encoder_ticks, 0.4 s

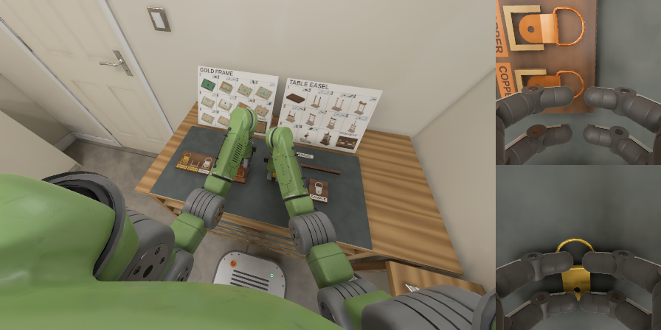R joints -26 4 55 46 124 137 -25, 512 -7 830, 1 -7 -100, -100 4 -1, 6, tips 18 -11 131, 18 11 129, -18 8 128, -18 -9 128. L joints -7 -5 66 53 118 151 -57, 518 140 875, 0 0 -100, 100 -4 0, 7, tips 18 12 131, 18 -12 131, -18 -12 131, -18 12 131. Torso joints 668. Base. Camera 98 18 1503, 54 14 -83, 25 -97 0
1753,2093,2679,2576,3462,3602,1769,6,18,-11,131,18,11,129,-18,8,128,-18,-9,128,1963,1987,2799,2654,3386,3761,1401,7,18,12,131,18,-12,131,-18,-12,131,-18,12,131,668,0,0,2048

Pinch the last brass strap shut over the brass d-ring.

1765,2082,2708,2571,3453,3631,1739,28,18,-23,131,18,25,131,-18,33,135,-18,-33,135,1963,1983,2805,2654,3383,3764,1398,7,18,12,130,18,-12,131,-18,-12,131,-18,12,131,668,0,0,2048
